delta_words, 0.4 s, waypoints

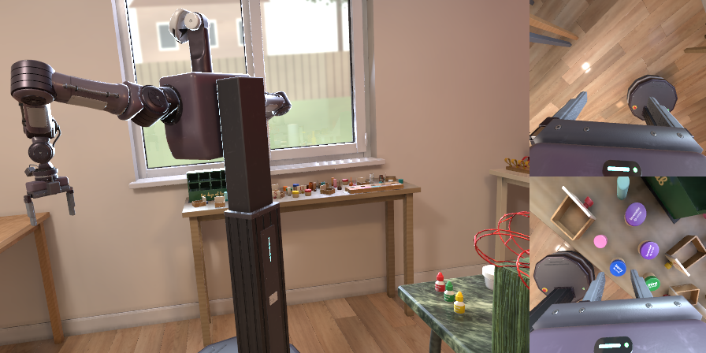R -137 410 1946, 0 100 0, 54 0 84, 46. L -698 292 1198, 0 100 0, 58 0 81, 110. Base. Camera 481, -1 17 98, 100 7 0

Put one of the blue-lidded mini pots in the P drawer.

R down 25 near 1 tipaway 0 L right 0 B500500500
